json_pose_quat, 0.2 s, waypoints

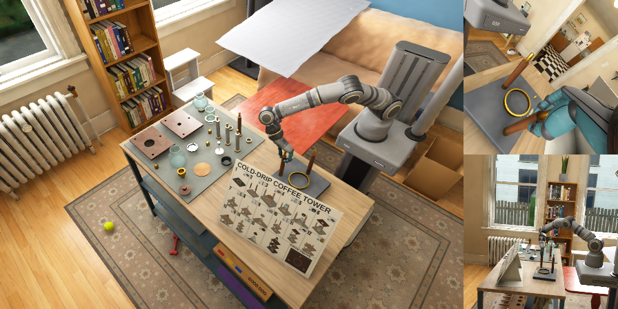R 455 -199 153, 0 0 -100, -1 100 0, 14, tips 12 24 104, 18 51 106, 4 50 105. Base. Camera 1162 181 1063, -47 -46 -75, -70 72 -1
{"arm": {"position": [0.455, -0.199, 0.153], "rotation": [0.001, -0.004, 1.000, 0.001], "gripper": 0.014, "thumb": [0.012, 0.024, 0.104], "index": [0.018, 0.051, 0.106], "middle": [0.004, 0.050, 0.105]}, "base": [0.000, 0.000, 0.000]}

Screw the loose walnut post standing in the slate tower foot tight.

{"arm": {"rotation": [0.001, 0.191, 0.982, 0.001], "gripper": 0.000, "thumb": [0.014, 0.034, 0.102], "index": [0.017, 0.043, 0.103], "middle": [0.004, 0.047, 0.104]}, "base": [0.001, 0.000, 0.000]}
